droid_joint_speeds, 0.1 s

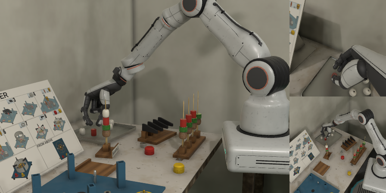R joints 37 44 88 -109 -38 126, 702 -291 65, 9 34 -94, 97 -26 -1, 21, tips 21 45 177, 34 88 178, 9 88 178, -14 57 94, -30 55 84. Torso joints 530. Base. Camera 278 1291 522, 13 -97 -21, -99 -13 0

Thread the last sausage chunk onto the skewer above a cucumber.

[0.00, 0.06, 0.01, 0.13, 0.03, -0.16, 0.84, 0.000, 0.000, 0.000, 0.000, 0.000, 0.000, 0.000, 0.000, 0.000, 0.000, 0.000, 0.000, 0.000, 0.000, 0.000, -0.001, 0.000, 0.000, 0.00]
